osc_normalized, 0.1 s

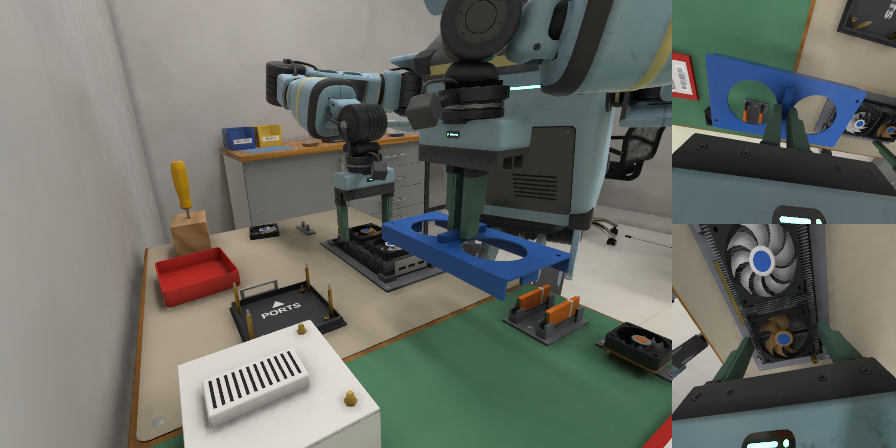R 407 -157 43, 0 0 -100, 94 -35 0, 89. L 541 93 137, 0 -1 -100, -35 -94 1, 9. Base. Camera 912 239 274, -69 -65 -32, -67 74 -6

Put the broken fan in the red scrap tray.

[0.000, 0.000, -0.003, 0.000, 0.000, 0.000, 0.11, 0.000, 0.000, 0.000, 0.000, 0.000, 0.000, 1.00, 0.000, 0.000, 0.000]
